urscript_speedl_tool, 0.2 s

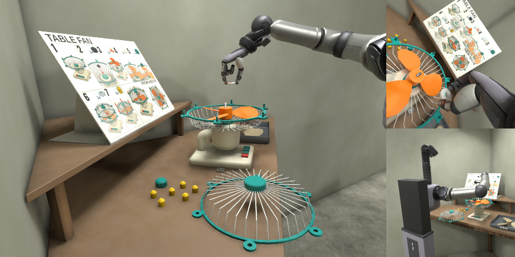R 130 76 853, -2 100 0, -100 -2 6, 13, tips 13 22 105, 12 58 105, 5 37 56, -8 35 50. Base. Camera 1096, -1 27 96, 100 4 0

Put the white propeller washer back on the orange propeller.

speedl(in_tool([0.202, 0.072, 0.057, -0.03, -0.03, -0.05]), a=5)
rq_move(255)
set_thumb([0.000, 0.000, 0.000])
set_index([0.000, 0.000, 0.000])
set_middle([0.000, 0.000, 0.000])
set_ring([0.000, 0.000, 0.000])
set_base([0.000, 0.000, 0.00])
